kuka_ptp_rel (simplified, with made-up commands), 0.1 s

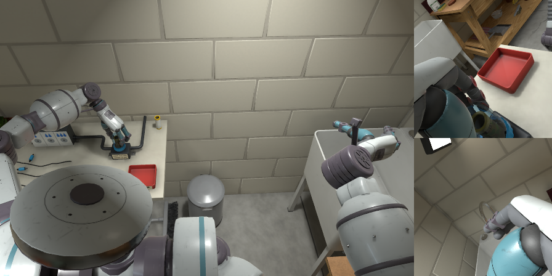R joints 90 138 -48 136 -119 60 -33, 380 -679 569, 91 -12 -40, -16 -98 -8, 119, tips 21 -14 152, 30 130 154, 6 130 155. L joints 110 38 -100 71 130 -80 -93, 764 189 119, -1 1 -100, 49 87 1, 42, tips 20 -26 153, 31 -90 154, 5 -87 154. Torso joints 491. Base. Camera -195 -202 1205, 66 -3 -75, -4 -100 0

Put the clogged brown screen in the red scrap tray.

L: PTP_REL {A1 0.83, A2 2.47, A3 -1.17, A4 4.03, A5 -2.02, A6 7.36, A7 10.01}
L: GRIP(27.3)
